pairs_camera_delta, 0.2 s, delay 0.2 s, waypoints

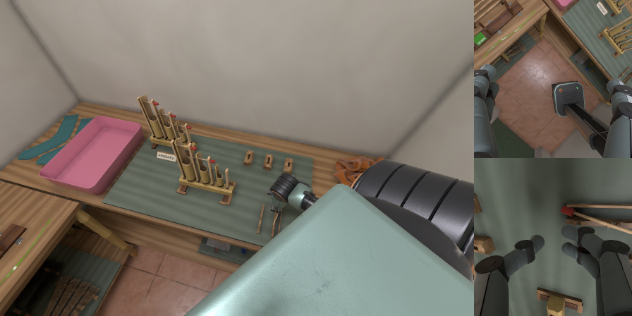R 165 172 871, 8 35 94, -24 92 -32, 20, tips 0 -19 145, 12 18 147, -12 18 146. L -520 140 89, -9 23 97, 87 -45 19, 126, tips 0 75 145, 12 -74 147, -12 -74 147. Base. Head -38 52. Camera 877, 0 -62 -78

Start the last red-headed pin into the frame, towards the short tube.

R: position x=+10 y=+8 z=+3 rotation rx=-0.3 ry=-0.2 rz=+0.2 grip=-1 thumb thumb_x=+0 thumb_y=+0 thumb_z=+0 index index_x=+0 index_y=+0 index_z=+0 middle middle_x=+0 middle_y=+0 middle_z=+0 | L: position x=-1 y=+0 z=+0 rotation rx=+0.0 ry=-0.1 rz=+0.0 | base forward=+0 left=+0 turn_left=+0.0 | head pan=+0.7 tilt=+0.0
